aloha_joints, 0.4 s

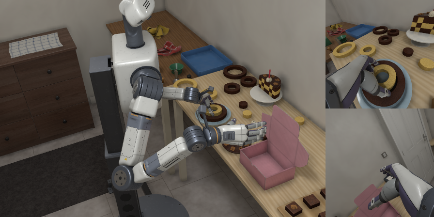R joints -28 29 53 138 -106 46 -125, 413 -391 413, 70 66 -28, 71 -67 20, 96, tips 15 -12 123, 21 106 124, 4 106 125, -13 107 122, -28 104 102. L joints -10 17 -30 116 -35 -88 116, 424 214 46, 45 -11 -88, -26 -97 -1, 59, tips 16 3 125, 16 -97 126, 7 -45 62, -10 -42 56, -22 -42 51. Torso joints 846. Base. Camera 37 -1410 1271, 6 81 -59, 99 -13 -9
[-0.170, 0.301, -0.527, 2.027, -0.607, -1.534, 2.031, 0.61, 0.016, 0.003, 0.125, 0.016, -0.097, 0.126, 0.007, -0.045, 0.062, -0.010, -0.042, 0.056, -0.022, -0.042, 0.051, -0.484, 0.510, 0.918, 2.407, -1.857, 0.797, -2.187, 1.00, 0.015, -0.012, 0.123, 0.021, 0.106, 0.124, 0.004, 0.106, 0.125, -0.013, 0.107, 0.122, -0.028, 0.104, 0.102, 0.846, 0.000, 0.000, 0.000]

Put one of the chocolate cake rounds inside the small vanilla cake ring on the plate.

[-0.166, 0.298, -0.521, 2.071, -0.605, -1.569, 1.998, 0.74, 0.015, 0.012, 0.123, 0.015, -0.105, 0.124, 0.007, -0.044, 0.072, -0.010, -0.040, 0.063, -0.022, -0.041, 0.054, -0.484, 0.510, 0.917, 2.407, -1.857, 0.797, -2.186, 1.00, 0.015, -0.012, 0.123, 0.021, 0.106, 0.124, 0.004, 0.106, 0.125, -0.013, 0.107, 0.122, -0.028, 0.104, 0.102, 0.847, 0.000, 0.000, 0.000]
